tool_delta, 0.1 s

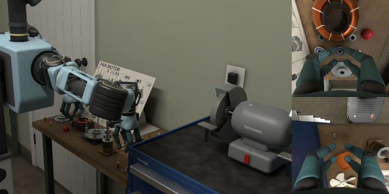R -51 615 1228, 0 100 0, -69 -1 72, 19, tips 19 -18 131, 19 18 131, -19 18 131, -19 -18 131. L -334 667 1630, 0 100 1, -73 0 -69, 14, tips 19 15 130, 19 -15 130, -19 -14 130, -19 16 130. Base. Camera 705, 1 32 95, 100 -3 0

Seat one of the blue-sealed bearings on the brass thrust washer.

R500500500500500500499t500500500i500499500m500500500r500500500 L501499511500501500505t500504501i500497502m500497501r500502501 B500500500
